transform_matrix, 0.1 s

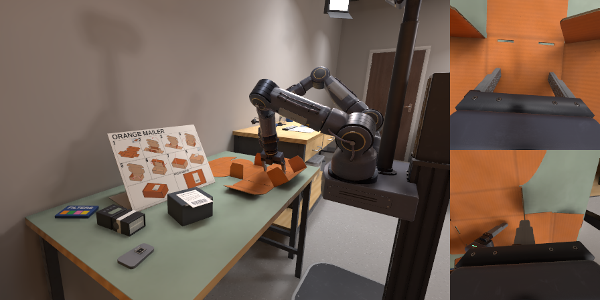R 554 -143 118, -1 0 -100, 1 -100 0, 0. L 453 -65 18, -1 -43 -90, -100 2 0, 99. Base. Camera -46 1089 415, 57 -79 -23, -81 -59 2
right matrix: 1.000 0.005 -0.005 0.554 0.005 -1.000 0.002 -0.143 -0.005 -0.002 -1.000 0.118; gripper: 0.000
left matrix: -0.017 -1.000 -0.006 0.453 -0.903 0.018 -0.429 -0.065 0.429 -0.002 -0.903 0.018; gripper: 0.099
base: 0.000 0.000 0.000

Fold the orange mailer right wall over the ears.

right matrix: 1.000 0.005 0.000 0.603 0.005 -1.000 0.001 -0.144 0.000 -0.001 -1.000 0.115
left matrix: -0.021 -1.000 -0.009 0.449 -0.906 0.023 -0.424 -0.064 0.424 -0.001 -0.906 0.009
